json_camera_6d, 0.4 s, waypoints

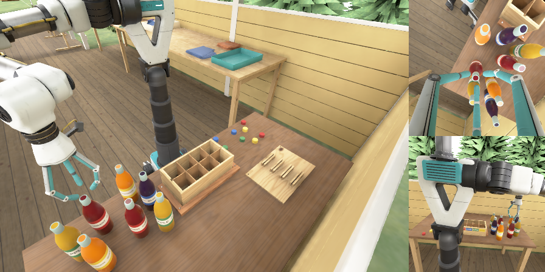R -355 153 551, -1 75 66, 68 49 -54, 37, tips 0 -25 200, 21 12 200, -21 12 199. Base. Camera 721, 2 -76 -66
{"arm": {"position": [-0.355, 0.153, 0.551], "rotation": [0.730, -0.443, 0.521, 0.684, 0.487, -0.544], "gripper": 0.037, "thumb": [0.000, -0.025, 0.200], "index": [0.021, 0.012, 0.200], "middle": [-0.021, 0.012, 0.199]}, "base": [0.000, 0.000, 0.000]}

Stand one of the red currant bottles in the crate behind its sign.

{"arm": {"position": [-0.362, 0.198, 0.578], "rotation": [0.741, -0.435, 0.512, 0.672, 0.493, -0.553], "gripper": 0.037, "thumb": [0.000, -0.025, 0.200], "index": [0.021, 0.012, 0.200], "middle": [-0.022, 0.012, 0.199]}, "base": [0.000, 0.000, 0.000]}
